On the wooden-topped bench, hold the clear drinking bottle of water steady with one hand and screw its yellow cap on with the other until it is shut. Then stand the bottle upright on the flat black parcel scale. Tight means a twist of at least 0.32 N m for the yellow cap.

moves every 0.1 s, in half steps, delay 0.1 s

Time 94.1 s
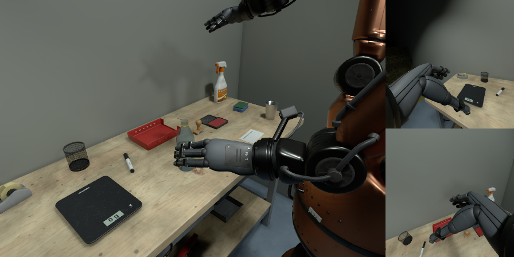C529 R514520469414551491490501599081t513490603i518589604m503590605r489590602e629474442 L503565343460561568591536522080t513510603i518411604m503411605r489410602e586485307

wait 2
Ri501500500r500491501
Rm501500500r500464495
Ri502500500m502500500r502447473
Rr502457456
Rr502481464
Rr501496482
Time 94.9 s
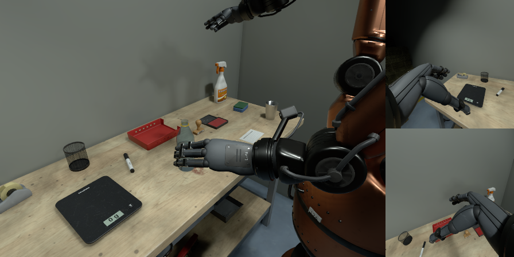C529 R514520469414551491490501599081t513490603i520589604m505590605r491534569e629474442 L503565343460561568591536522080t513510603i518411604m503411605r489410602e586485307

Rr500499494
Rr500500495
R500502500 L500502500
R500512500r500501498e500512500 L500512500e500512500
R500524500e500526500 L500524500e502524501
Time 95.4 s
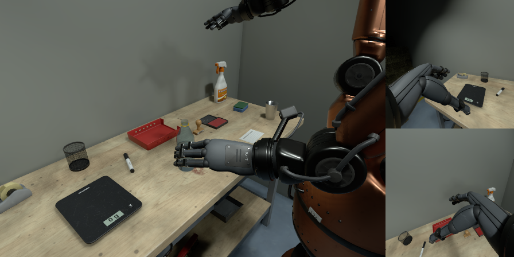C529 R514521469414551491490501599081t513489603i520589604m505590605r491533556e629475442 L503566343460561568591536522080t513510603i518411604m503411605r489410602e586486307

R500534500e501538498 L500534500e503536499
R500542500e500542500 L500542500e498542499
R502552501e497542503 L501552498e492546499
R500550500e497540503 L500550500e491544500
R500544500e499540502 L500542500e497542501
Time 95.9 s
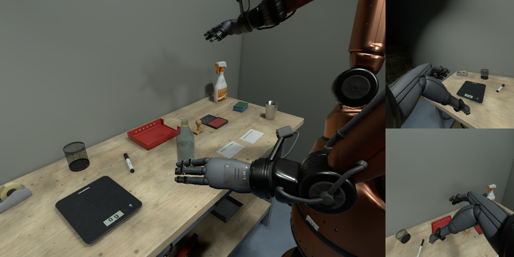C529 R514533469414551491490501599081t513489603i520589604m505590605r491534556e629486442 L503578343460561568591535522080t513510603i518411604m503411605r489410602e585498307

R502540501e500540500 L502540501e500540500
R503536499e501540498 L502536501e503538499
R501538498e501540498 L500538500e502540501
R500540500e500542500 L500540500e500540500
R500538500e500542500 L500538500e502540501
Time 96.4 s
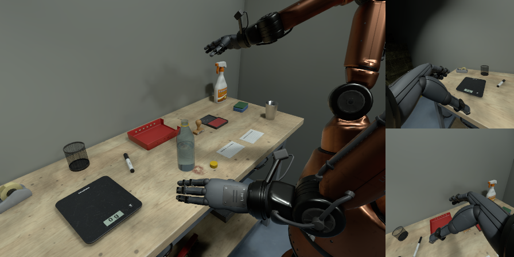C529 R514543469414551491490501599081t513489603i520589604m505590605r491534556e629497442 L503588343460561568591536522080t513510603i518411604m503411605r489410602e585509307

R500538500e500540500 L500536500e503540499
R502538501e500540500 L500538500e500540500
R500540500e500540500 L500542500e498540499
R500542500e500540500 L500542500e500542500
R500540500e500542500 L502538501e502540501
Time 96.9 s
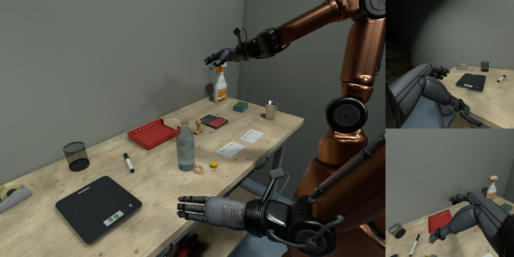C529 R514554469414551491490501599081t513489603i520589604m505590605r491534556e629508442 L503600343460561568591536522080t513510603i518411604m503411605r489410602e585520307

R502538501e500542500 L502538501e502540501
R502536501e501540498 L500538500e502540501
R500532500e503540497 L500532500e507536499
R500522500e503534499 L501520498e511528500
L501508498
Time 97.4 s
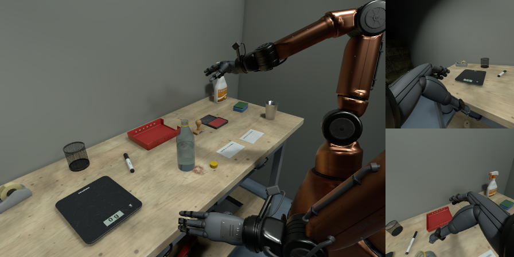C529 R514564469414551491490501599081t513489603i520589604m505590605r491534556e629519442 L503609343460561568591535522080t513510603i518411604m503411605r489410602e586530307

hold
hold
hold
hold
R502512496503496497500t500504501i500495501m500495500 L500502511503502499500
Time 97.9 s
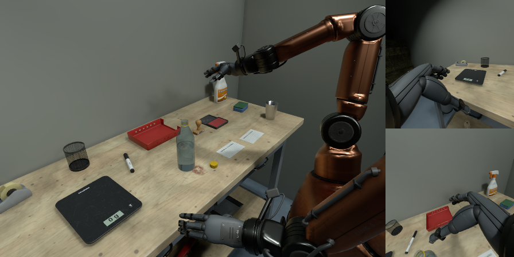C529 R514565469414551491490501599081t513489603i520589604m505590605r491534556e629519442 L503610343460561568591536522080t513510603i518411604m503411605r489410602e586530307

R503524493508490493500t500512501i500485501m500488500 L496504523506506496500
R502538490510482487500m500488500 L493506536509508495500
R503548488514478484500t500512500i500489500m500488500 L488506545511510494500
R504552486514476482500t500504500i500499500m500498500 L486506555512512492500
R505554485515476481500t501519499i500491500m500490499r500500498 L486508561515514491500
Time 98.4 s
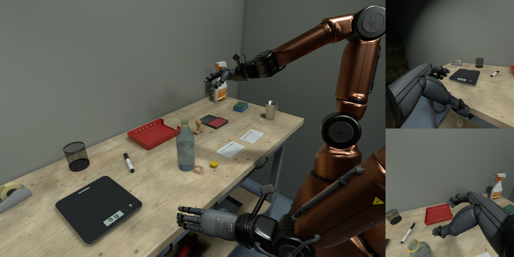C529 R515576466423562483473493596057t513504604i520573606m505575605r491534556e628519443 L501611354468557576594529517080t513510603i518411604m503411605r489410602e581533309

R507556485517476481500t500506500i500498500m500498500r500500499 L486510566515514491500
R505556485517476481500t501521497i499490499m500490498r500500499 L486510566515514491500
R505554485517476481500t499495500i500502500m500500501r500500501 L486508566517514492500
R505554485517474481500m500501501 L486510566517514492500
R503556484515474481500m500503501 L486510566515514491500
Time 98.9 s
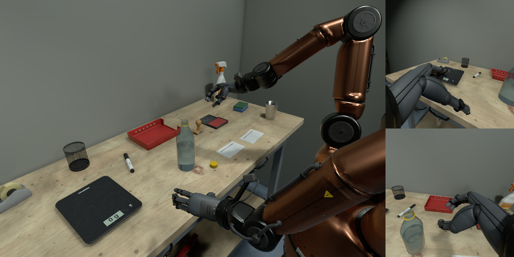C529 R517590462438576479452486587040t513516604i519568605m505568605r491534555e623520446 L497613370482548586598520509080t513510603i518411604m503411605r489410602e570539313

R503556484515476481500t500495500 L486508566515514491500
R505554485517476481500 L486510566517514492500
R505556485517476481500 L486510566517514492500e461536524
R503556484515476481500 L486510566515514491500e464536527
R503556484514474482500 L485510568515514491500e464538526
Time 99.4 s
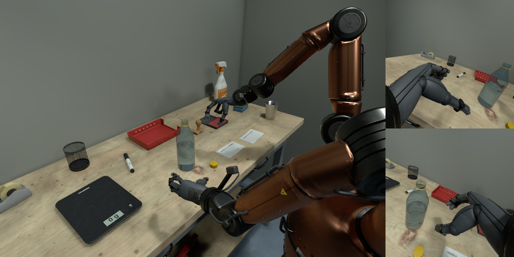C529 R519606457459589479431484571050t512508604i520570606m505570606r491534555e614521450 L494615389498535594599512498080t513510603i518411604m503411605r489410602e560548318

R504554482516474483500 L485510568518514490500e463544525
R504556482517476481500 L484510565518514490500e464546526
R504556482517476481500 L484508565515514491500e467546529
R504556482517476481500 L486510566515514491500e470548533
R506556483515476481500 L488510567515514491500e471550535
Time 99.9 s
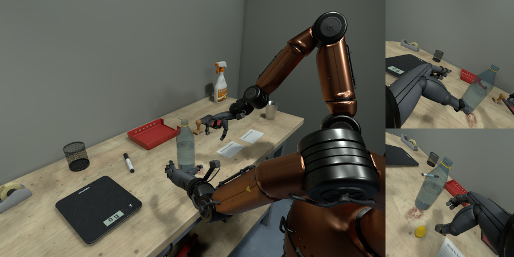C529 R520622453479597487414488550050t512508604i520570606m505570606r491534555e603525455 L490618407514520597599504485080t513510603i518411604m503411605r489410602e550561326

R506554483515476481500 L487510562515514491500e475550537
R503552484516476483500 L489506554514512493500
R503548484514478484500 L491506544511508496500
R504536486509484489500 L492504532508506497500
R503524493508490493500 L495502520505504498500
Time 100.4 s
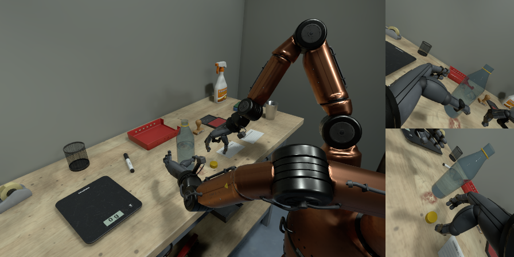C529 R522636449498600498404498529050t512508604i520570606m505570606r491534555e592530457 L487620422526507596597501474080t513510603i518411604m503411605r489410602e545572335

R502512496504494495500 L498500510
L500500504501500498500
hold
hold
R496508500 L495500515
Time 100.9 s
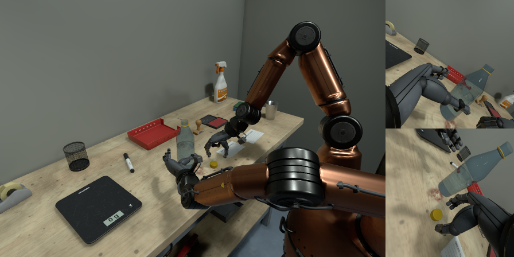C529 R522638448500600500403500525050t512508604i520570606m505570606r491534555e590530457 L487620424527505596596500473080t513510603i518411604m503411605r489410602e545574336

R490518502 L492502533499500502500
R488526503499500502500 L495506546
R490526502 L499506550
R495522502 L508506550
R497520501 L512506547
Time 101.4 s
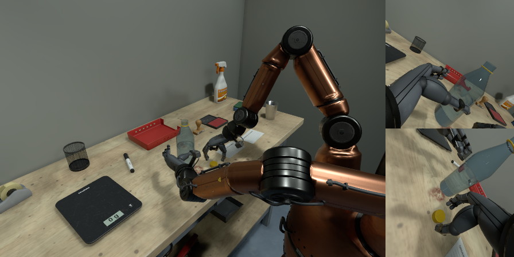C529 R520644449500600500403500525050t512508604i520570606m505570606r491534555e584535460 L486621435527505596596500473080t513510603i518411604m503411605r489410602e544578344

R498520499 L514508548
R498518499 L514508548
R500516500 L514506541
R500514500 L510504531
R500510500 L505502518
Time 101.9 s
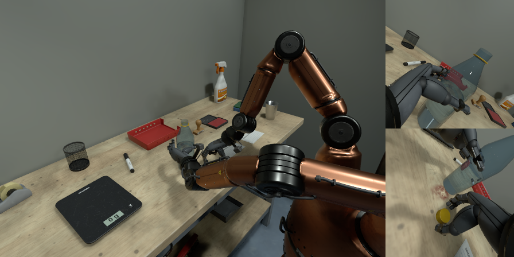C529 R519649449500600500403500525050t512508604i520570606m505570606r491534555e580539462 L489623447527506596596500473080t513510603i518411604m503411605r489410602e544581351

L502500505
hold
R503498499t500506500i500496500m500495500 Li500505501m500505500r500505500
hold
Ri500496500m500495500 Li500506501m500505500r500505500
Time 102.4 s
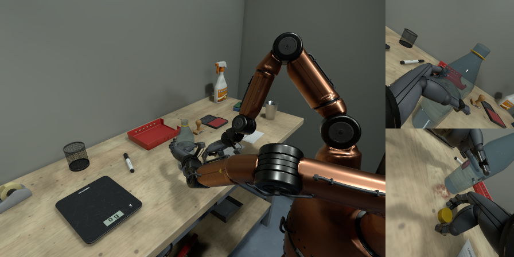C529 R519650449499600500403500525045t512511604i520569606m505568606r491534555e580539462 L489624448527505596596500473080t513510603i518414605m503413605r490413602e545581352

Rt500504500i500495500m500495500 Li500505500m500505500r500505500
Rt500504500i500495500m500494500 Li500505500m500505500r500505500
Rt500504500i500494500m500494500 Li500504500m500505500r500505500
Rt500504500i500494500m500494500 Li500504500m500505500r500505500
Rt500504500i500494500m500494500 Li500504500m500505500r500505500
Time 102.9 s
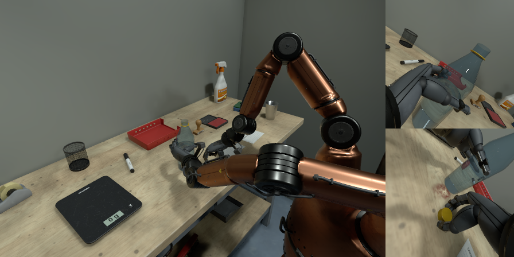C529 R519650449500600500403500525031t513517604i520561606m505560606r491534555e580539462 L489624448527505596596500473076t513511603i518422605m503421605r490420602e545581352

Rt500499500i500494500m500499500 Li500499500m500505500r500505500
Rm500500499 Lt500499500i500499500m500501500r500505500
Rt501509499i500496499m500495498r500500499 Lt500490503i500505500m500501500r500501500
Rt502519496i499494498m500491497r500500497 Lt500482504i500510500m500504500r500502500
Rt501515497i499496498m500494498 Lt500477503i500512500m500506499r500503500
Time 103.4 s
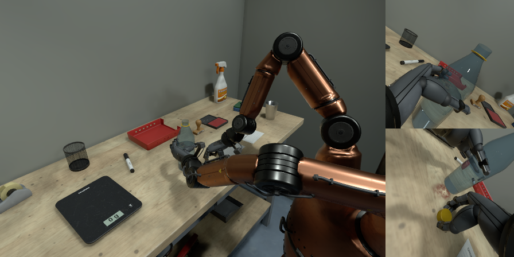C529 R519650449500600500403500525027t513517605i520556606m505557605r491534555e580539462 L489624448527505596596500473071t513508604i518424605m503423605r490424602e545581352

Rt501515497i499494498m500493498 Lt500479503m500507499r500504500
Rt501515496i499493498m500492497r500500498 Lt500482502i499513500m500508499r500505500
Rr500500498 Lt499485502r500506500
Rt501516496r500500498
R500498500r500500498
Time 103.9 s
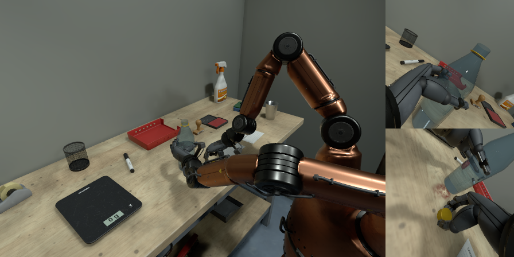C529 R519650449500600500403500525026t513518604i520556605m505557605r492534551e580539462 L489623448527505596596500473067t513504605i517425605m503424605r489424602e545581352

R500488500500494500500i499492498m499491497r500501498
R500476500500484500500t501517496r500501498
R500462500500476500500r500501498 Lt498483502i500512500r501505500
R500450500500470500500t501518496m500491497
R500444500500466500500r500501499 L500496500
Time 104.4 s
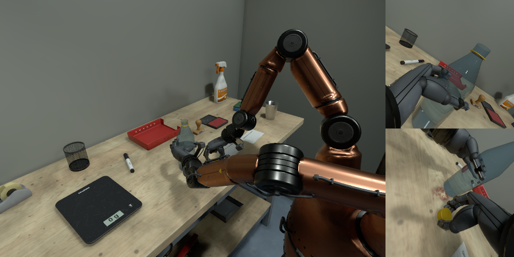C529 R519644449500600500401500512026t513518604i520556605m504557605r491535548e587534461 L489623448527506596596500473067t514504605i517425605m503424605r489424602e545581352

R501444503499464502500t501518495i499491498r500501499 L503490499t497484502
R503444503498464504500t501519495m500490497 L503484497
R503442503497464503500m500490496 L506478496
R503442503497464503500 L509478495t501484503
R503444503497464503500t501520494i498490497m500489496 L511478494500498500500
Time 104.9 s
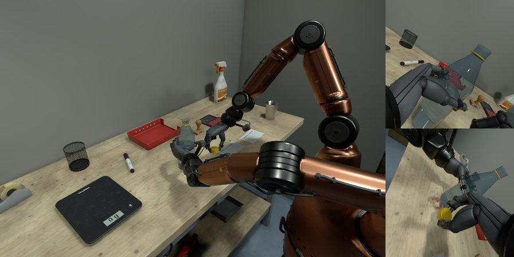C529 R519627449498600498403497475025t513519604i521556606m505557605r491536547e600530463 L490620447527506596596500473068t510505604i517425605m503424605r489424602e545578350

R503444503497466503500 L512478492500496500500t503483503r500505500
R501444503497466503500t501521494 L515480491500494500500
R501444503497464503500 L519482487500492500500
R501444503496464505500 L524488486500492500500
R503442503496464505500 L526494485500490500500
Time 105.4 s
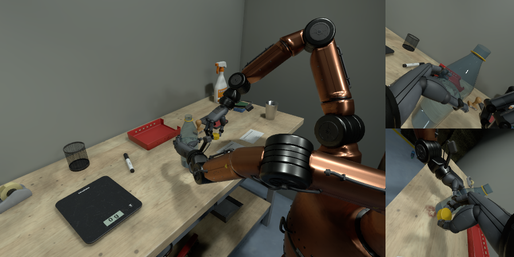C529 R519613450496600494415494447025t513519604i520556605m505557605r491536547e606529463 L494616445522505597598500478069t511506604i517425605m503424605r489424602e546571346

R504444502497464503500 L529496484500488500500
R504444502497464503500 L529496484499488502500
R503444503497464503500 L527498484499488502500
R503444503497466503500 L527498484500488500500
R501444503497464503500 L527498484500488500500
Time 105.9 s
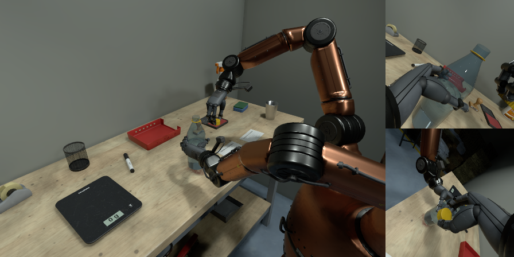C529 R520596451496599489441488420025t513519604i520556605m505557605r491536547e605529464 L502616440509506599600500491069t511506604i517425605m503424605r489424602e549564345

R501444503497464503500e482510512 L527496484500488500500t502483503m500507500
R503444503497464503500 L527498484500488500500
R502444501497464503500 L524500485500490500500
R502446501497466503500 L521502487500492500500
R499452497497466503500 L518502490500494500500
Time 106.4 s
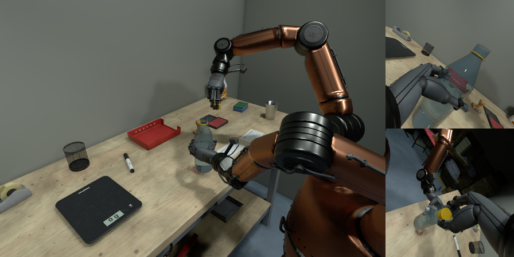C529 R520582451497599485469485406025t513519604i520556605m505557605r491536547e599533468 L507616437499506600600500501069t512506604i517425605m503424605r489424602e551560345

R498458495497464503500 L515504491500494500500
R494470489497464501500 L512506492500496500500
R491480481496464500500 L509506495500496500500
R488490473496464500500 L507506494
R486500467496464500500 L508506497
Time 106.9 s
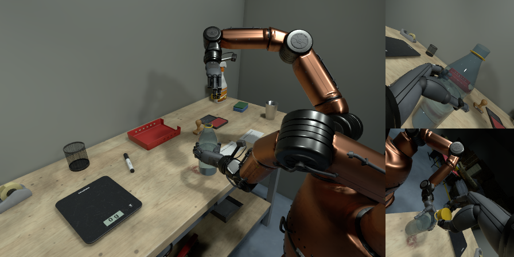C529 R518574448501598481502481402025t513519604i520556605m505557605r491536547e586542471 L510618435494505600600500506069t512506604i517425605m503424605r489424602e551560346

R485512460496466500500 L508504497500498500500
R482520457496466498500t500521494 L506506496
R481522454496464498500 L506506496
R480524456496466500500 L504508495
R486528467497476501500 L506508496
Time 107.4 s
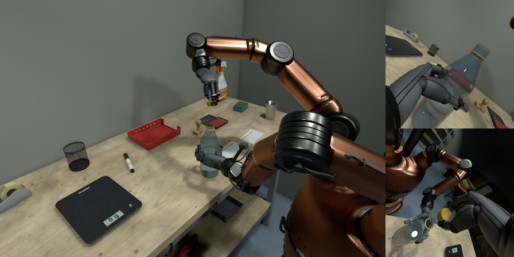C529 R514578437508597478534477409025t512519604i520556605m505557605r491536547e570551467 L512621434493505600600500507069t512506604i517425605m503424605r489424602e550561346

R494532480498486499500 L505506498t501484503
R498536490498492499500 L505506498
R499538497 L503506497500498500500
R500536500 L503506499
R503528499 L504504500
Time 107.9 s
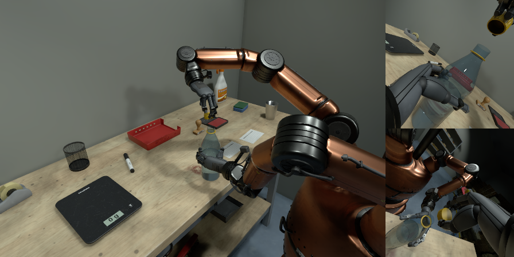C529 R512588433511597478543475413025t512519604i520556605m505557605r491536547e567555468 L513623433493505600600500507070t512508604i517425605m503424605r489424602e550563346

R503516499
hold
R500500500 L500502500
hold
hold
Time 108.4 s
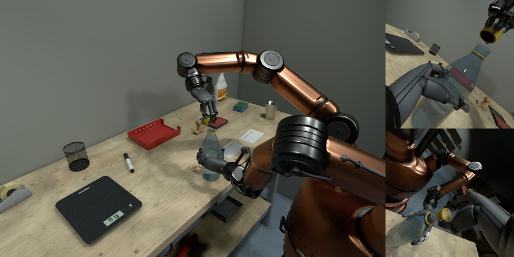C529 R512591433511597478543475413025t512519604i520556605m505557605r491536547e567556468 L513623433493505600600500507070t514508604i517425606m503424606r489424602e550563346

L500504500t498483503m501506500
L500506500
hold
L498506499
Lt496484502m500506499
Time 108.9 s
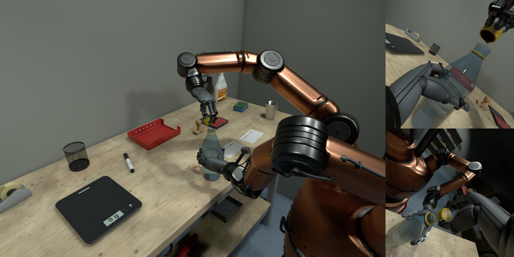C529 R512591433511597478543475413025t512519604i520556605m505557605r491536547e567556468 L513624433493505600600500507069t515507604i518425606m504424606r489425602e550563346

hold
hold
Lt495485502
R499500502t502522493i498490497m500488495
R501504503t503523493i498489497m500487495 L498508499
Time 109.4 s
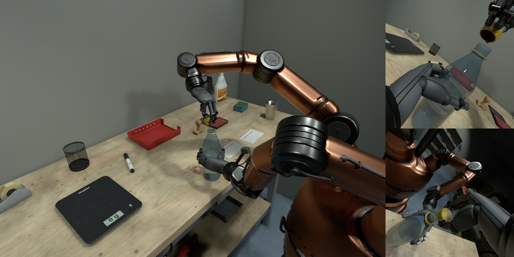C529 R512591433511597478543475413025t512519604i520556605m505557605r491536547e567556468 L513624433493505600600500507067t514505605i518426606m504425605r489425602e550563347

R504506506 Lt494485502r500504500
R506508507 L498508499498500499500
R504508506
R504508506
R503508503
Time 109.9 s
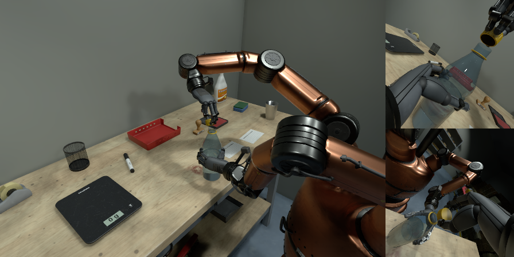C529 R513593435511597478543475413025t513519604i520556606m505557605r491536547e569555470 L513624434493505600600501507068t514506604i518426606m504425605r490425602e550563347

R501508503
R500510500502500501500
R498510499t501524492
R499506497
R502504495
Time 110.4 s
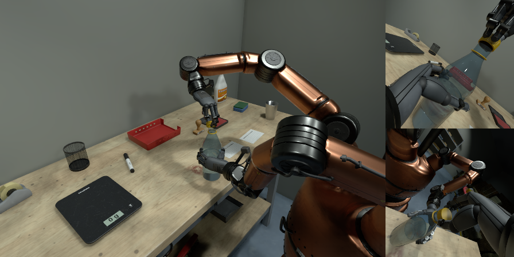C529 R514595435510597479543476413025t513519604i520556606m505557605r491536547e569556470 L513624434493505600600501507068t514506604i518426606m504425605r490425602e550563347

R504502491500498500500
R503502493505492502500
R501504494513488506500
R501504494517484510500
R502504495520480513500t500523492i499488496 L500508496
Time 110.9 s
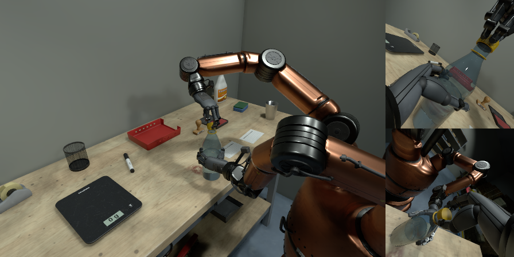C529 R515596433509599485549483415025t513519604i520556606m505557605r491536547e569554468 L513624434493505600600501507068t513506604i518426606m504425605r490425602e550563347

R502504495520478513500
R502504496518482513500
R501506498510490507500
R500508500
R497510501500500500500
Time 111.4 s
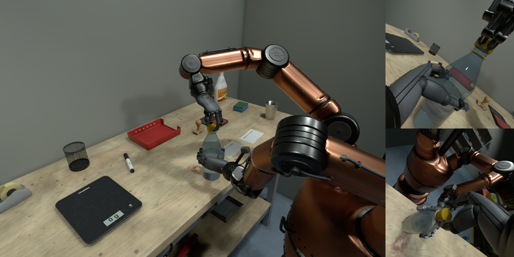C529 R515598433500600500562500422025t512519604i520556605m505557605r491536547e569551465 L513624434493505600600501507067t513506604i518426606m504425605r490425602e550563347

R497508501
R498508499
R498500499t503524493i498490497
R497500501
hold
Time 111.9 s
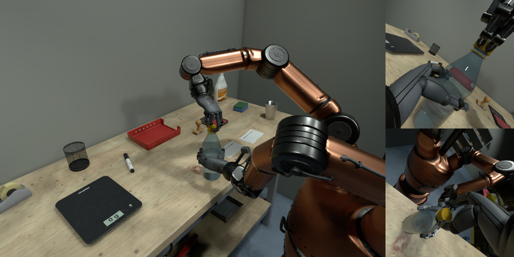C529 R515598433500600500562500422025t512519604i520555605m505556605r491536547e569551465 L513624434493505600600501507067t513506604i518426606m504425605r490425602e550563347

hold
hold
hold
R498502499500542500500 Lt494485502m500505500r501504500
R498504499499584502500t503522494i498491497m500488495
